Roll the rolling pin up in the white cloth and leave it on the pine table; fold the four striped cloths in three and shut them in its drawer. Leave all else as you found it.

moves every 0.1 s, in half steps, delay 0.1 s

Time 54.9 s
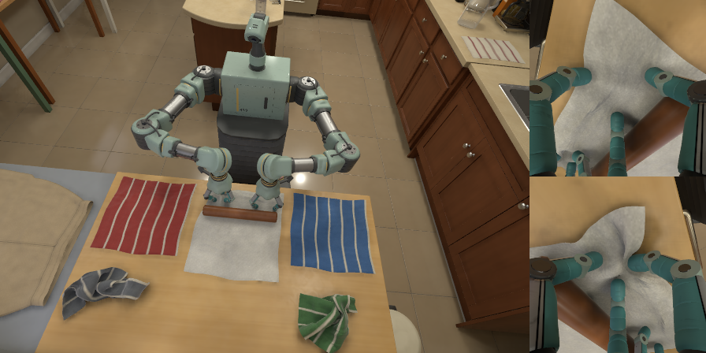C555 R476743395500600500590500544025t500475643i516510641m484509641e412687425 L520742391500600500582500443067t500542647i536480646m465479646e587691413

R502502500t500497502i505503503m495503503 L500502500t500494499i493504499m506505499
Rt500491503i510506503m489506503 Lt500490497i488507497m512508497
Rt500487503i514508503m486508503 Lt500489498i487508497m513508497
Rt500487503i514508503m485508503 Li492504499m508504499
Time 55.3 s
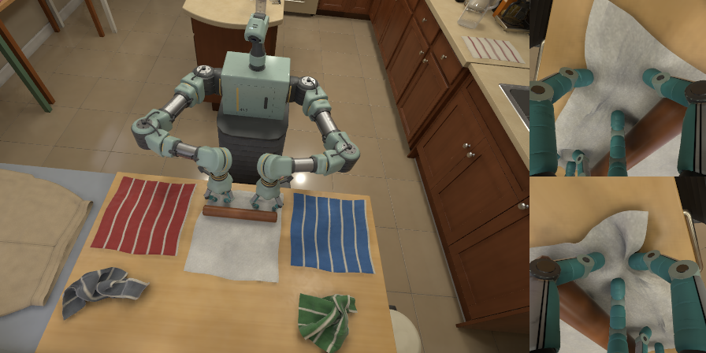C555 R476743395500600499590500544035t500473644i522513645m479512644e413687425 L520742391500600500582500443051t500535645i528484645m472484645e587691412

Rt500488502i512507502m487507502 Li498501501
Rt500490502i511506502m489507502 Lt500499501m500500501
Rt500491502m490507502 Lm499500501
Rt500493502m493505502 L500500500i502499501m498499501
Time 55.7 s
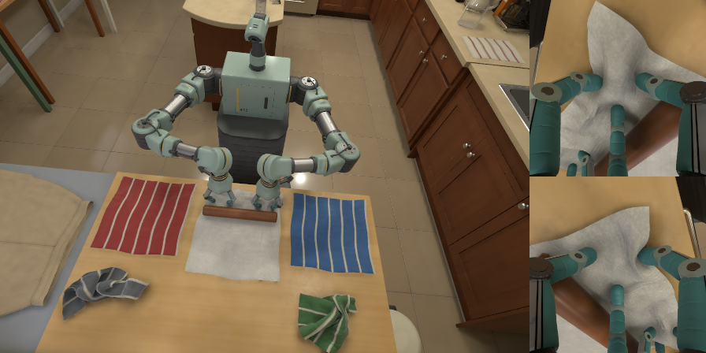C555 R476742395500600499590500544055t500464646i531518646m469517646e413687425 L520743391500600500583500444041t500531645i524486645m477486645e586691412

R498508502t500497501i503502501m497502501 Lt500502501i503498501m497498501
Rt500504499i494497499m505497499 Lt500505501i507496501m493496501
Rt500509498i488493497m512494497 Lt500508501i509495501m491495501
Rt500511497i485491496m515492496 Lt500508501i509495501m491495501
